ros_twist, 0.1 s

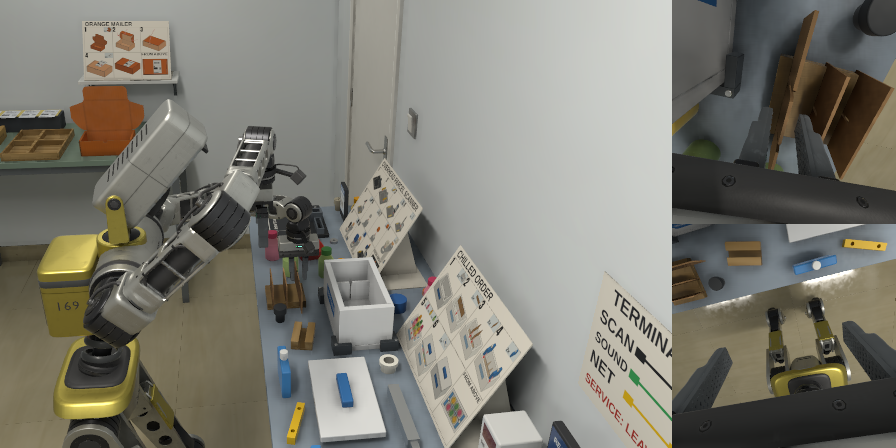R 341 11 371, 0 0 -100, 0 -100 0, 110. L 456 298 77, 0 1 -100, -100 -1 0, 24. Base. Camera 280 -1299 1019, 16 89 -44, 99 -16 3

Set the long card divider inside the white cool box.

right_twist: {linear: {x: 0.000, y: 0.000, z: 0.000}, angular: {x: 0.00, y: 0.00, z: 0.00}}
right_gripper: {position: 0.110}
left_twist: {linear: {x: 0.001, y: -0.001, z: -0.010}, angular: {x: 0.00, y: 0.00, z: 0.00}}
left_gripper: {position: 0.024}
cmd_vel: {linear: {x: 0.000, y: 0.000}, angular: {z: 0.00}}
